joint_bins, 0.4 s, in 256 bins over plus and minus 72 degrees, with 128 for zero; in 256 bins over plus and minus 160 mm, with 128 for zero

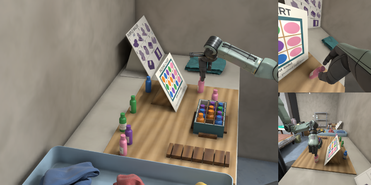R joints 53 17 89 -35 -85 59, 332 -524 108, -2 -5 -100, -44 -90 6, 17, tips 20 31 149, 21 81 150, 8 53 90, -13 48 80. Torso joints 718. Base. Camera 1314 937 908, -35 -82 -46, -92 39 0

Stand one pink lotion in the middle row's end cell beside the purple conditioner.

128 128 127 128 129 129 36 128 128 128 128 126 128 128 128 128 128 128 128 128 128 128 128
